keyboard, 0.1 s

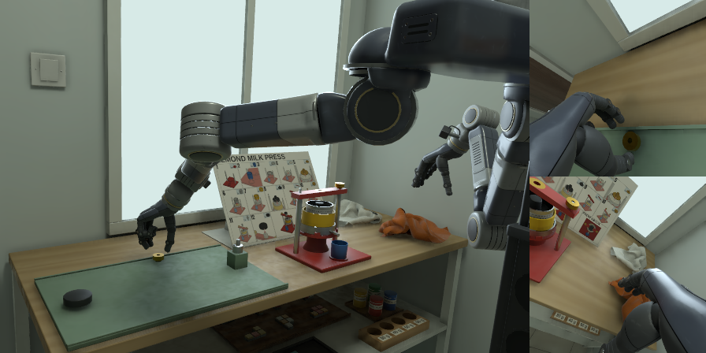R 503 229 1231, 0 100 0, -50 0 87, 96, tips 15 -12 123, 21 106 124, 4 106 125, -13 107 122, -28 104 102. L -261 398 1084, 0 100 0, 92 0 -40, 45, tips 15 -17 124, 24 -77 126, 6 -77 126, -10 -40 66, -21 -39 60. Base. Camera 452, 1 18 98, 100 -6 0

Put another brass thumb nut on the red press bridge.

L> f2 x1
